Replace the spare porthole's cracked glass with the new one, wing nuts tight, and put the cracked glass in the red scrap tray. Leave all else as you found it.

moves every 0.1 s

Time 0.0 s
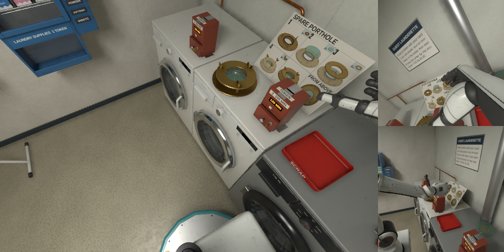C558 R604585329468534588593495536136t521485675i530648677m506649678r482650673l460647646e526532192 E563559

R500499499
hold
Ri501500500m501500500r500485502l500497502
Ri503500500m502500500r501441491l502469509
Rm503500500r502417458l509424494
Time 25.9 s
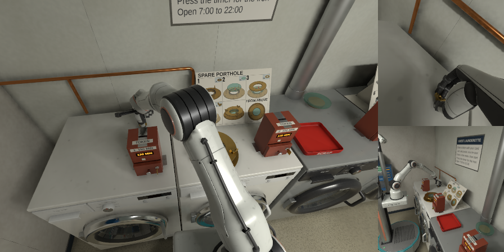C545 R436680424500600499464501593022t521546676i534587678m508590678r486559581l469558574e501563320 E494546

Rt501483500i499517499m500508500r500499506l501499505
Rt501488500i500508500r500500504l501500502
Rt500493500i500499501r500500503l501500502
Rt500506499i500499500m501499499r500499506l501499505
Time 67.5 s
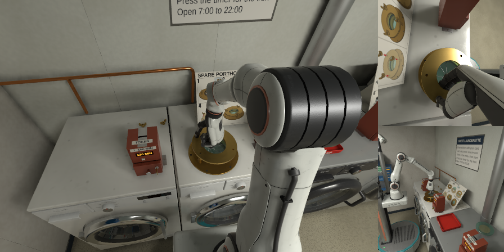C545 R511663388438575523567566466012t522561671i534596679m509592679r486560580l469559572e535537292 E494546

R501485499
R502483498499499497500
R504478497500499499500
R504478497500500499500
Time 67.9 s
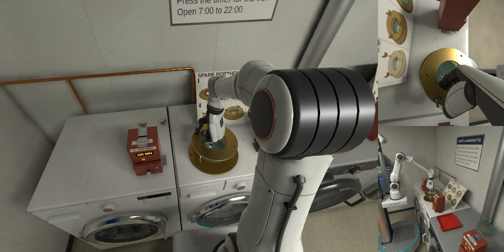C545 R512657388436573524566568468012t522561671i534596679m509591679r486560580l469559572e535536289 E494546

R503485498
hold
hold
hold
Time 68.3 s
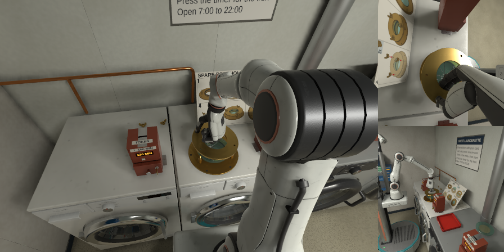C545 R512655388436573524565569468012t522561671i534596679m509591679r486560580l469559572e536535288 E494546

R502496498498500494500
R502495498497500493500
R499486502497498493500
R496474507498496494500
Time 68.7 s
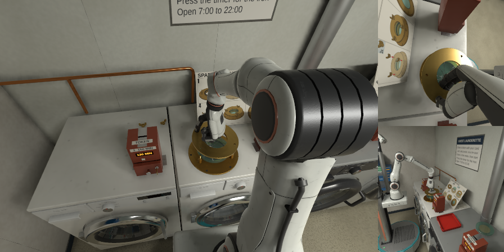C545 R511653389437575523567566468012t523561671i534596679m509591679r486560580l469559572e535536288 E494546

R489461514498493495500
R483453518498490495500
R474451521498488495500
R469456521498487495500
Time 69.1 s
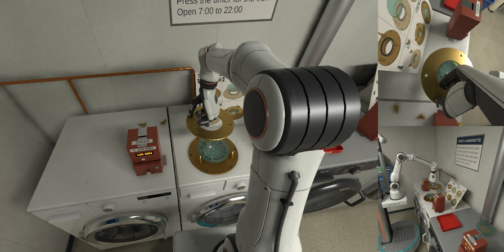C545 R502636397436576512572565477012t522561671i534596679m509591679r486560580l469559572e533537291 E494546

R461463521499486496500
R457471520500485496500
R451478519500483496500
R449486518500483496500
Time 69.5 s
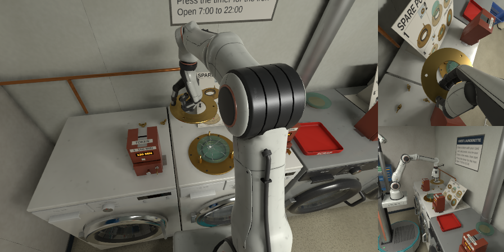C545 R482626405435576496576565495012t522560671i534596679m509591679r486560580l469559572e527542302 E494546

R447494515500483496500
R448501513501484496500
R449508510501484497500
R452515507502484497500
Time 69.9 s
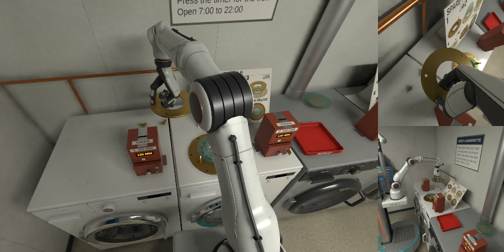C546 R459630409439576479575564513012t522560671i534596679m509591679r486560580l469559572e516553316 E494546

R456523504502484496500t503515494m499484492r499501499
R460528501502485496500
R465535497502486497500
R472540493503487497500
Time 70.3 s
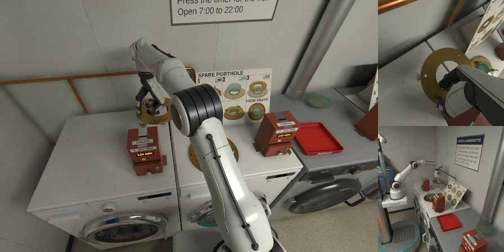C546 R442647407446576464571564530012t521560671i534596679m508591679r485561579l469559572e506565324 E494546

R481543490503488497500
R489545488504489497500
R497541488504492496500
R502535489504495495500
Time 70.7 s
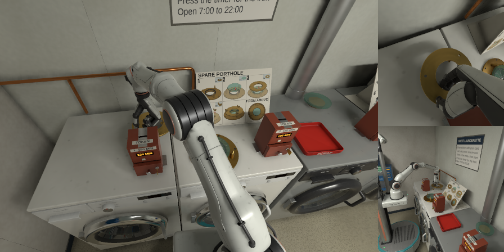C546 R437668401452576456565565540012t521560671i534596679m508591679r485561579l469559572e501570325 E494546

R504522494505498495500
R504512498506499495500
R503504500
R502502500
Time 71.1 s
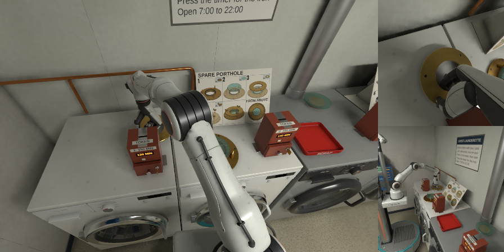C545 R437675400454577457565563543012t521560671i534595679m508591679r485561579l469559572e500571325 E494546

R502501500
R502500500
hold
R502499499t504517493i498482494
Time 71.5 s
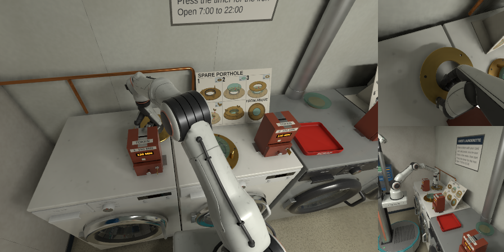C545 R437676401454578458565562543011t521559672i534592678m508590678r485561579l469559572e500571326 E494546

hold
hold
R502495500499500497500
hold
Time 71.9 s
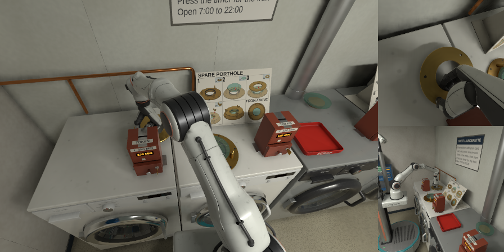C545 R438676401454577456566563542011t521559672i534591678m508590678r485561579l469559572e499572326 E494546

hold
hold
hold
R501500499503500500500t502509497i499492498m500492497
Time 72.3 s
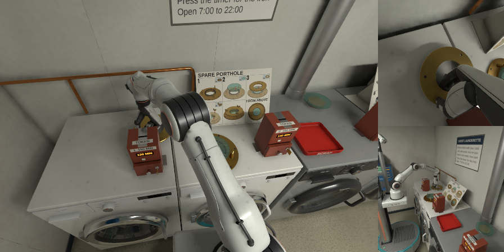C545 R437676401454577456565563542010t521559672i534591678m508590678r485561579l469559572e500572326 E494546

Rt499500500i500499500m500499500l500500501
Rt500499500i500501500m500502500l500500501
Rt500498500i500501500m500502500l501500500
Rt500498500i500500499m500502499l501500500
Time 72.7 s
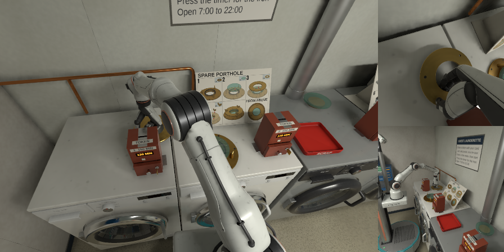C545 R437676401453578458565563543016t520557672i535595678m509592679r485561579l469559573e500571326 E494546

Rt500497500i500501499m500502499r501500500l500500499
R500501497t501484503i499508500m500508500r501498505l500498503
Rt501475504i499512500m500510500l500499505
Rt502474504i499507500m500506500r500498510l500499506
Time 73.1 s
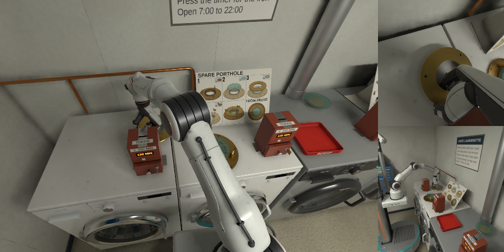C545 R437676401454578458566562543043t521537675i533601678m509600678r486559584l468558576e499571326 E494546

Rt501489502m500504500l501499505
Rt500499501i500503501r499500505
Rm501503500r499500503l501500502
R502501499501500500500i500504501r500500503l500500502
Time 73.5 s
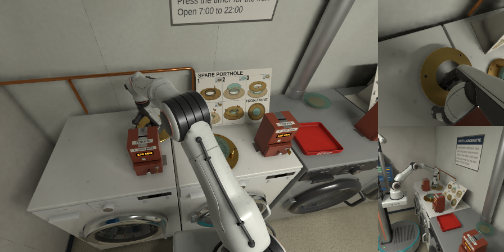C545 R437676401454579458566561544049t521531677i533601678m509601678r486558592l469557581e499571326 E494546

R502502499502500500500r500499502l500500502
Ri501505501r500499502
R502501499501500501500l501499501
R502500500i501506501m500503501l501499501
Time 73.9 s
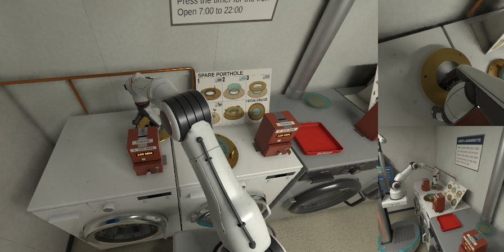C545 R437676401454579460565561545049t521531677i533602678m509601677r486557594l469556583e500569325 E494546

R503500500l501499501
R504500501l501499501
R506499503i501506500
R508499504
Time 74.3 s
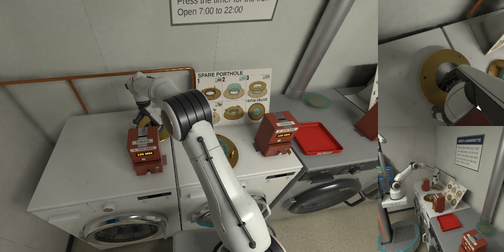C545 R438675402454579460565561545051t521531677i534604678m509603678r486557594l470555584e500569325 E494546

R509498505m500499500
R509498505
R509498505i501502501
R508497505m500499500
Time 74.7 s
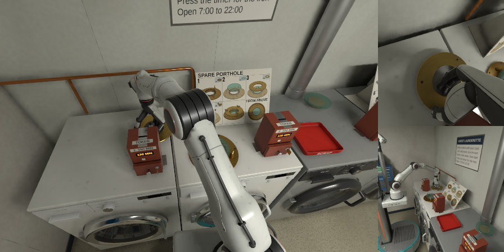C545 R442675405454579460565561545052t521531677i534606678m509602678r486557594l470555584e502570326 E494546

R506495504i500500501
R504491502i500499500
R503486500i499495499
R502480500
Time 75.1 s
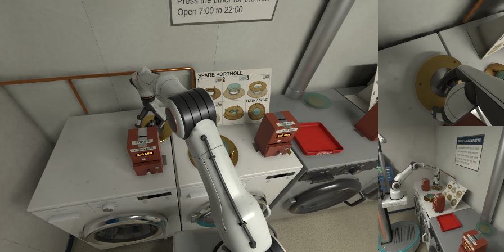C545 R443671406454579460565561545050t521531677i534604678m509602678r486557594l470555584e503569326 E494546

R501476500
R501480499i500499500
R501490499
R501497499
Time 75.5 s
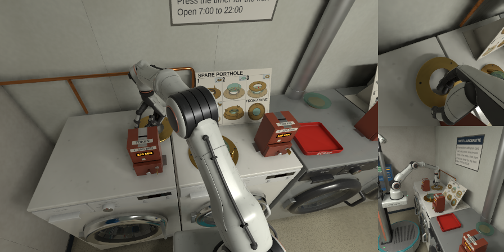C545 R443664406454579460565561545049t521531677i534602678m509602678r486557594l470555584e503567325 E494546

hold
R501499499500500500500
R506494497502497501500t500497500i500502500m500503500
R515485494505490502500
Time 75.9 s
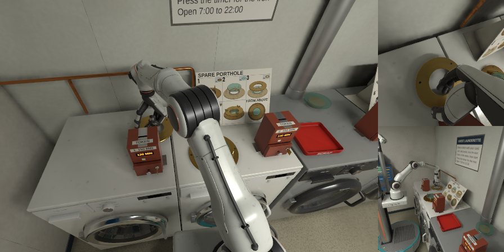C545 R445663405455580460563560549052t521530677i534603678m509603678r486557594l470555584e504566324 E494546

R525479491510483504500i500502500
R533479489514478505500
R537482487517476506500
R536486487520475505500
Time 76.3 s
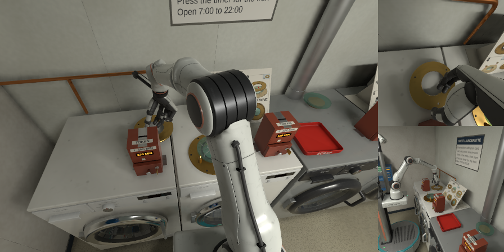C545 R458656401461584463536551578055t521528677i534604678m509605678r486557594l470555584e515549311 E494546

R533490487520475504500
R532491488520475503500
R530493489519477502500
R525495490516480501500
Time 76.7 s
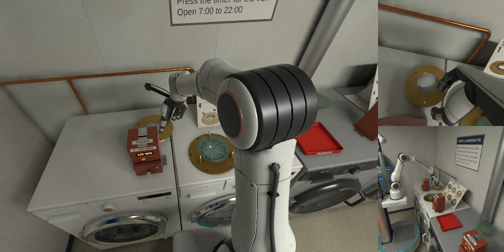C545 R471653397468592476502526597055t521528677i534604678m509605678r486557594l470555584e526539295 E494546

R521496491513482500500
R521496491513483499500
R520497492511484498500
R519497492510484498500
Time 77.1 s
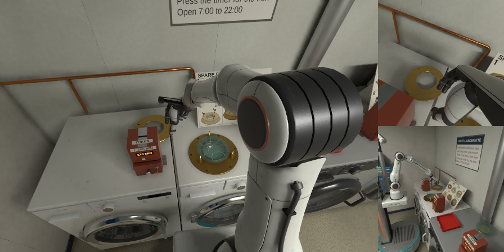C545 R480652395475596486477508597055t521528677i534604678m509605678r486557594l470555584e531536288 E494546

R518497492510484498500
R520498492510482497500
R521498492509480496500
R523498491509479495500
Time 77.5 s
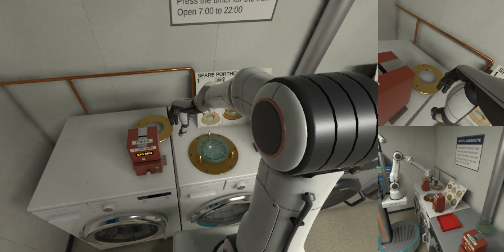C545 R489651392482598494451496587055t521528677i534604678m509605678r486557594l470555584e534534284 E494546

R528498489509475494500
R532499488508471493500
R535500488506468493500
R537501488503467493500
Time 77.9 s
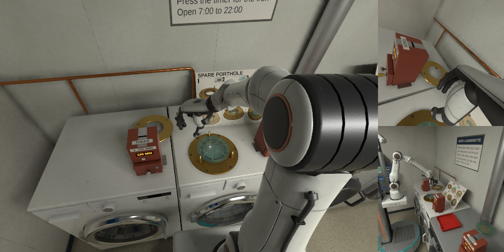C545 R503651387492600501419493558055t521528677i534604678m509605678r486557594l470555584e537534284 E494546

R540503487501467494500
R543505487499467495500
R546509486498467496500
R548513485498468498500
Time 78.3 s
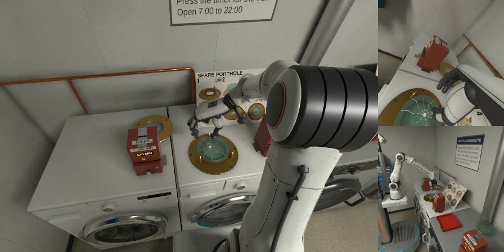C545 R521653382497600501401497512055t521528677i534604678m509605678r486557594l470555584e542537293 E494546

R541517487498473500500
R530518490499481500500
R516513494499490499500
hold
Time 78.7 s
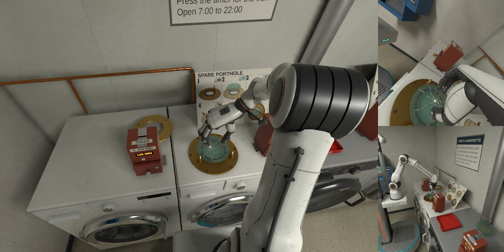C545 R531659379495600501401496489055t521528677i534604678m509605678r486557594l470555584e546541301 E494546

R502500499
hold
R500500499i500501500
Rt500491501i500514499m500505499r500500501
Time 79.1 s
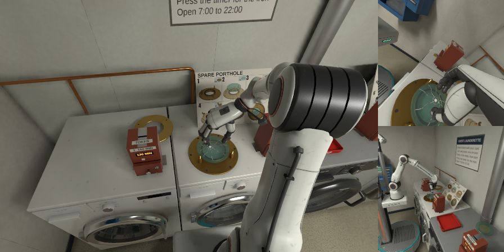C545 R531659379496600500401496489056t521528677i534605678m509605678r486557594l470555584e547542302 E494546

Rt500466500i500538494m500522498r499504520l500499506
Rt500439487i498559482m498555487r496537555l498510542
Rt499436475i496560472m497561479r492593557l492558563
Rt498458476i496538478m497548476r496617523l485615528
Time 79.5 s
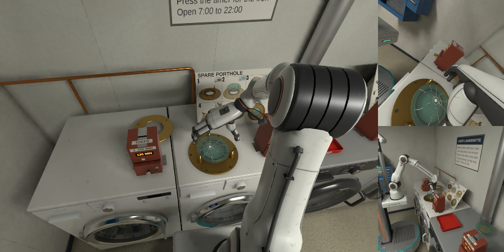C545 R531659379496600500401496489136t521461661i531674655m507666662r480624660l464591646e546542302 E494546

Rt500480483i498518486m498523485r501581493l487605489
Rm499513491r504533488l495554473
Rt502497496i500502498r502512493l501515485
R501501499t500502501i500498503m500499503r500503501l503500500
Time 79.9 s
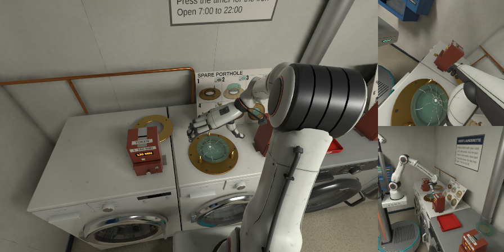C545 R531659379497600500401497489136t521448649i530684647m506685649r482683645l456675621e546542302 E494546

R499511500500499500500t500509506i500492509m500490510r500494507l504495507
R498522500t500511511i500489512m500487512r500488512
R497526500500499500500t500513512i500488512m500487512r500488511l502493508
R498524500i500489510m500495505r500495504l501498502
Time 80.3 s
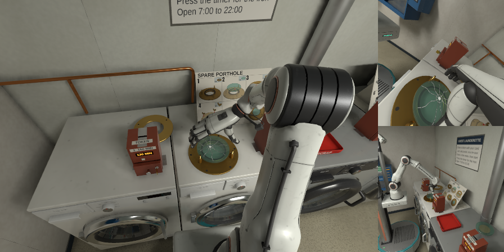C545 R531668379497600499401497488136t521461662i530671661m506670664r482671658l460667631e547544306 E494546

R499520500t500503502i500494505m500496504r500495504l501497503
R500518499i500497503l500498502
R500513499i500499501r500498502
R500510499t500501500
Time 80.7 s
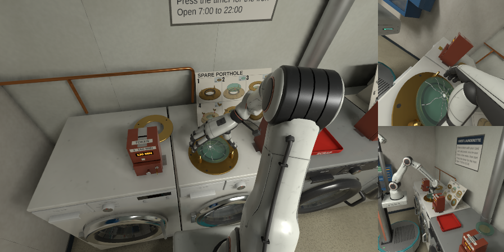C545 R530676379497600499401497488136t521462662i530667666m506667666r482667661l460664633e548547311 E494546

R500504499
hold
hold
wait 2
Rt500497499i500498500m500499500
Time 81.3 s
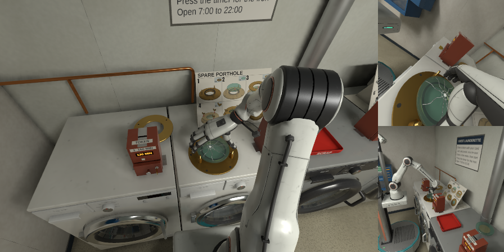C545 R530676379497600500401496488136t521464663i530666666m506667666r482667661l460664633e548547311 E494546

Rt500505503i500493502m500496501
R499499499t500500501i500501499m500499500
Rt500501500i500503499m500501500
Rm500501500
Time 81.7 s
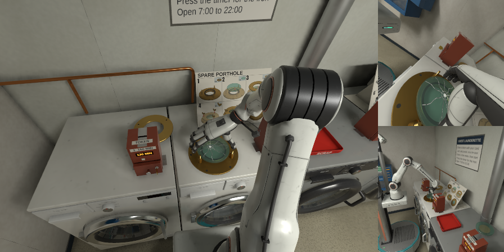C545 R530676379497600500401497488136t521465664i530665665m506666667r482667661l460664633e548547311 E494546

Rt500509504i500494503m500497501
Rt500501500i500501500m500501500
Rt500503502i500496503m500496504r500495504l500495505
Rt500506504i500492506m500491507r500489508l500489508
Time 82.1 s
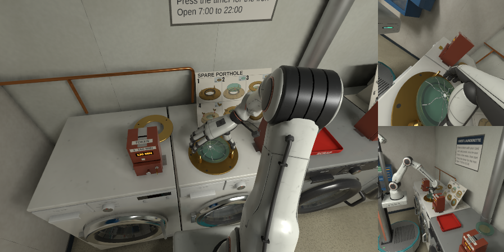C545 R530676379497600500401497488136t521469665i530664667m506665668r482666662l460663634e548547311 E494546

Rt500510507i500488508m500487508r500488508l500488509
Rt500509506i500488507m500487507r500488507l500489508
Rt500507504i500488506m500488504r500488504l500491505
Rt501504501i500498501m500500499r500495503l500499501
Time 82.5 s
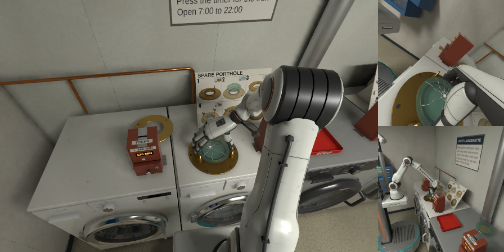C545 R530676379496600500401496488136t521476672i530653675m506652677r483650672l460645647e548547311 E494546

Rt500515504i500495501m500500499
Rt500525505i500490502m500497499
Rt500526505i499487503m500493501
Rt500522504i499485504m500491501
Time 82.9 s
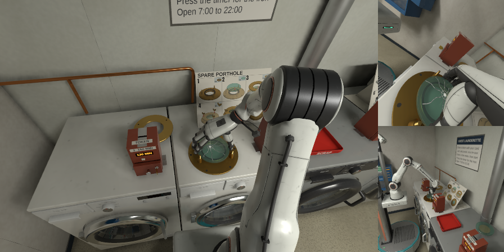C545 R531676379497600500401497487136t522482673i530655673m506655675r482650673l460647646e548547311 E494546

Ri499483505m500489502r500496501
Rt499519503
hold
R499499499
R499497499
R498493499
R498489499
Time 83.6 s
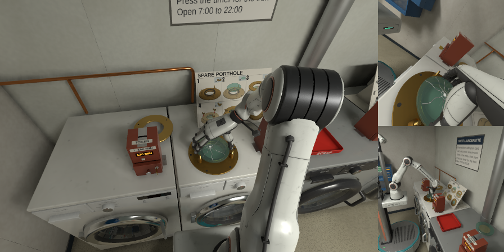C545 R531675379497600500401497487136t522482674i530655673m505655675r482649673l460647646e548547311 E494546

R498483499
R498479499
R500477499
R501475499t497518503i499482505m501488502
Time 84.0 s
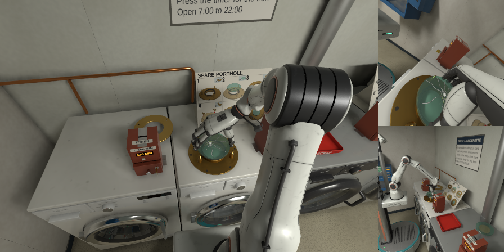C545 R530667379497600500401497487136t523483674i530656673m505655675r482649673l460647646e547544307 E494546

R500478499
hold
hold
Rt496518503m501489502r501497501
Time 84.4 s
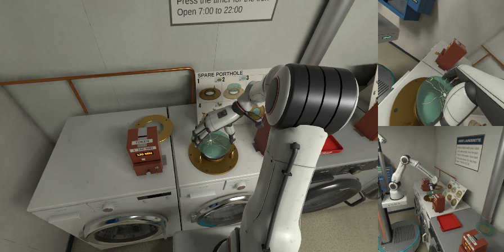C545 R530664379497600500401497488136t522482674i530655673m506655675r482649673l460647646e547543305 E494546

hold
R502490499500501500500
R504476500500503500500
R507461501501506500500
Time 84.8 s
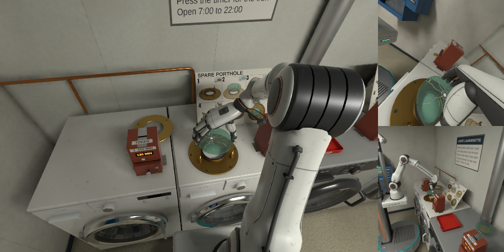C545 R531658379497600500401497491136t521482674i530655674m506655675r483649673l460647646e546542302 E494546

R511452501500509500500
R516447502500511500500
R519447504500512500500
R521448504500513500500
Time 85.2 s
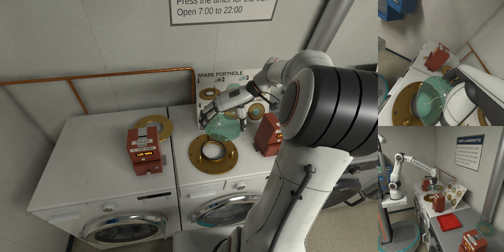C545 R538636381497600501400497508136t521482674i530655674m506655675r483649673l460647646e546537292 E494546

R523448504500512500500
R522452503500510500500
R518462503499507500500t498517503
R512475502499504500500
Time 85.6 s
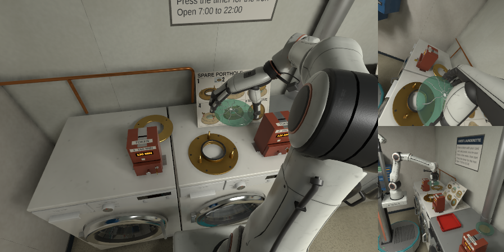C545 R547618383496600501402496521136t521482673i530655674m506655675r483649673l460647646e546535286 E494546

R505488501
hold
hold
hold
hold
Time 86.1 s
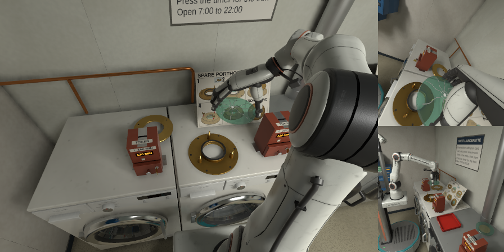C545 R547617383496600500402496522136t521482673i530655674m506655675r483649673l460647646e546536286 E494546

B500495500
Rt498516503i498482505r501496500 B500486500
B501476500
B502467500
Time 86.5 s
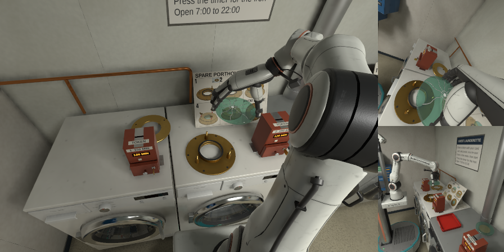C545 R548617383497600501402497522136t521481673i530654674m506654676r483648673l460647646e547535286 E494546

B502458500
R502498499 B502450501
B502444501
B502439500
